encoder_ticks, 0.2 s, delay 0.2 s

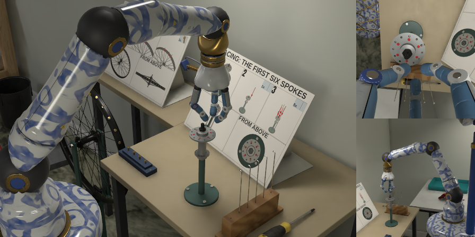R joints 35 30 40 86 -20 70 31, 549 -62 1089, 1 0 -100, 92 -40 1, 19, tips 0 -17 146, 15 8 146, -16 9 147. Torso joints 574. Base. Camera -248 -855 1778, 55 64 -53, 75 -66 -1
2451,2386,2505,3032,1821,2848,2403,19,0,-17,146,15,8,146,-16,9,147,574,0,0,2048

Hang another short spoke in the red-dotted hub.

2624,2402,2575,3062,1778,2838,1954,19,0,-17,146,15,9,146,-16,9,147,573,0,0,2048
